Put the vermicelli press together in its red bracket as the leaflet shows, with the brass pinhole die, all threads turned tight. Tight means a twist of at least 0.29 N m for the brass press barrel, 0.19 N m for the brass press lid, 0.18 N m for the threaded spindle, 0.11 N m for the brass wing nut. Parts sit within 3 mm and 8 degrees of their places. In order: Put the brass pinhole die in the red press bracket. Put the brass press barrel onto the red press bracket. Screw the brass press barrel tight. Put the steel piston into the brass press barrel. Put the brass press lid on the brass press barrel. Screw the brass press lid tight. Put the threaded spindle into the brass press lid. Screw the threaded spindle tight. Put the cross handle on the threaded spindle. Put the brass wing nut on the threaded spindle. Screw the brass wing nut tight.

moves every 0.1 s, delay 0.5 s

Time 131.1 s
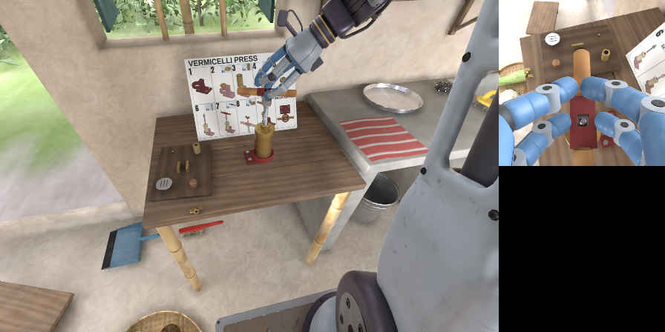C546 R508567383430571504506500600001t519490643i518507643m482518646r482483647e543476297

hold
R500500500
hold
hold
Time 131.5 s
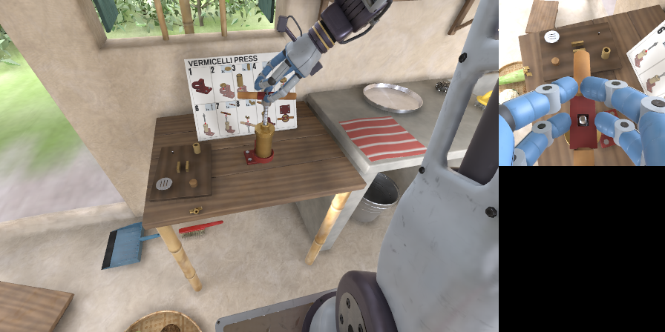C546 R508569383430572504506500600001t519490643i518507643m482518646r482483647e544476298

hold
hold
hold
Rt500499500i500501500m500490496r500511496
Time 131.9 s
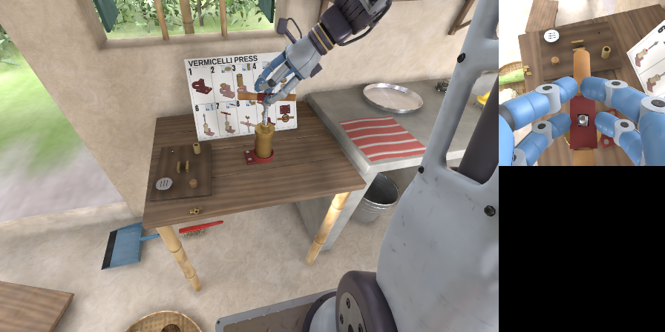C546 R508570383430572504506500600001t519490643i518507643m482518646r482483647e544477298

Rt500492502i500509502m500497498r500503498
R500500500t500484503i500519504m500507500r500491500
Rt500481503i500522504m500512501r500486500
Ri500517502m500513501r500486501
Rm500508500r500491500
Rr500497500
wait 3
